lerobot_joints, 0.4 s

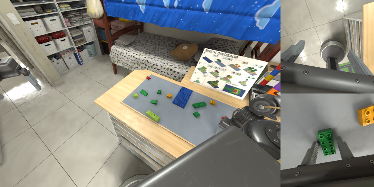R joints 81 112 -118 121 -56 -15 -14, 146 -584 29, 0 0 -100, -95 -31 0, 47. L joints 129 20 -129 79 -75 40 142, 592 259 360, 0 0 -100, 0 -100 0, 110. Torso joints 735. Base. Head -26 46. Camera 123 -35 652, 63 -30 -72, -44 -90 0
{"right_j1.pos": 80.8, "right_j2.pos": 111.7, "right_j3.pos": -117.8, "right_j4.pos": 121.4, "right_j5.pos": -56.2, "right_j6.pos": -14.8, "right_j7.pos": -14.0, "right_grip.pos": 43, "left_j1.pos": 129.0, "left_j2.pos": 19.9, "left_j3.pos": -128.7, "left_j4.pos": 79.1, "left_j5.pos": -74.8, "left_j6.pos": 39.9, "left_j7.pos": 142.0, "left_grip.pos": 100, "t1.pos": 735.1, "forward.pos": 0.0, "left.pos": 0.0, "turn_left.pos": 0.0, "pan.pos": -25.8, "tilt.pos": 45.9}

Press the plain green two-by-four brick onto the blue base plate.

{"right_j1.pos": 80.8, "right_j2.pos": 111.6, "right_j3.pos": -117.8, "right_j4.pos": 121.4, "right_j5.pos": -56.1, "right_j6.pos": -14.8, "right_j7.pos": -13.5, "right_grip.pos": 17, "left_j1.pos": 129.0, "left_j2.pos": 19.9, "left_j3.pos": -128.7, "left_j4.pos": 79.1, "left_j5.pos": -74.8, "left_j6.pos": 39.9, "left_j7.pos": 142.0, "left_grip.pos": 100, "t1.pos": 735.1, "forward.pos": 0.0, "left.pos": 0.0, "turn_left.pos": 0.0, "pan.pos": -25.8, "tilt.pos": 45.9}
